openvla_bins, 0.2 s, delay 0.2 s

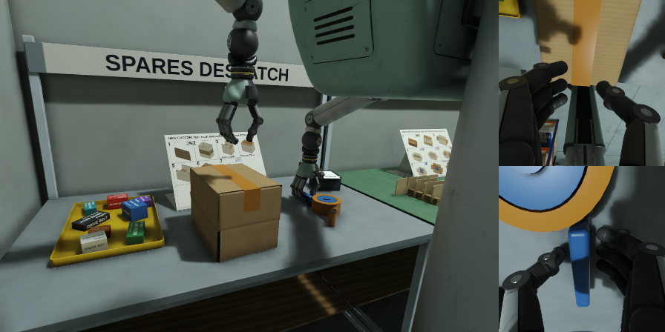R 231 124 1111, -5 96 26, -90 7 -43, 36, tips 0 -29 145, 23 26 146, 0 25 147, -23 26 147. L -24 -79 727, -3 97 26, 89 -9 44, 35, tips 0 27 145, 23 -26 147, 0 -26 146, -23 -25 146. Base. Camera 1247, 3 -97 -25

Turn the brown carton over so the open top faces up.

129 109 123 128 128 128 78 128 128 128 128 128 128 128 128 128 128 128 128 128 128 128 128 128 128 72 128 128 128 128 128 128 128 128 128 128 128 128 128 128 128
